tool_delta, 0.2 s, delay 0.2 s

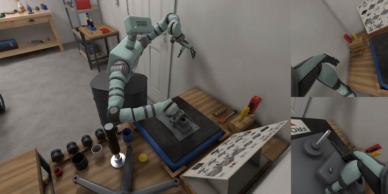R 184 747 657, 3 100 -5, 84 1 55, 76, tips 13 -6 104, 18 84 105, 4 82 107. L 262 467 988, 0 100 0, -97 0 25, 81, tips 13 10 103, 18 -89 104, 3 -89 105. Base. Camera 839, -2 64 77, 100 3 0

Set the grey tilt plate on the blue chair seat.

R501500503500500500485t502545498i499471502m500478498 L499501500500500500500 B500500500
